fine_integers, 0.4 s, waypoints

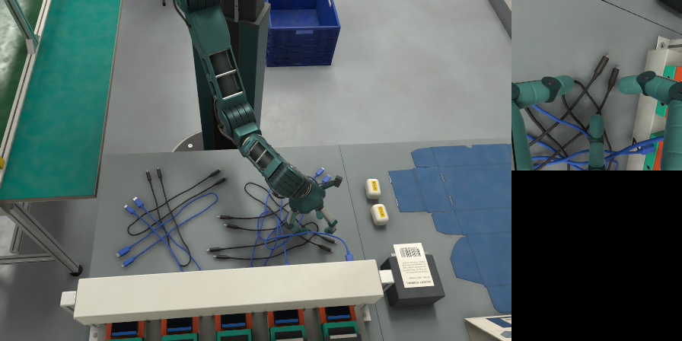R 379 467 47, 21 48 -85, 96 5 27, 55, tips 0 -37 144, 31 18 142, -31 18 142. Base. Camera 887 429 1086, -50 -15 -85, -35 94 4
37912,46716,4683,-19040,-21424,-7782,5529,0,-3696,14395,3056,1764,14223,-3083,1780,14246,0,0,0

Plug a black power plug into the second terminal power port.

38269,48242,4817,-17517,-22347,-7542,3209,0,-2658,13603,2021,1171,13660,-1988,1181,13683,13,0,-3
